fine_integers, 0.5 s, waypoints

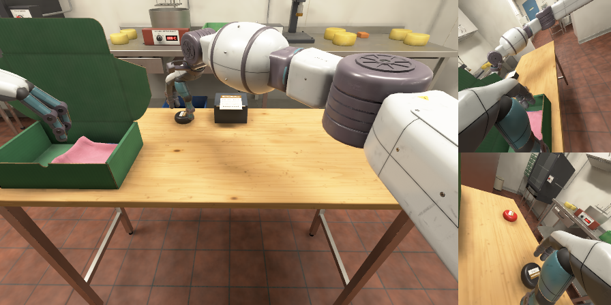R 990 169 57, 1 1 -100, 75 66 1, 94, tips 21 1 153, 30 115 154, 6 115 154. L 635 404 166, 1 0 -100, -45 89 0, 95, tips 21 0 153, 30 -115 154, 6 -115 154. Base. Head 0 37. Camera 262 0 414, 80 0 -60, 0 -100 0
98952,16868,5682,13006,28573,134,9376,2098,80,15300,2981,11495,15439,556,11495,15444,63511,40421,16552,-7191,30507,-2,9455,2134,-20,15305,2984,-11508,15438,588,-11523,15421,0,0,0,-7,6497

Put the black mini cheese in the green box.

98935,16949,2395,13010,28583,138,9371,2108,125,15302,2977,11486,15435,561,11492,15443,63518,40419,16547,-7190,30508,0,9438,2145,-103,15307,2976,-11497,15430,596,-11471,15417,1,1,0,-10,6495
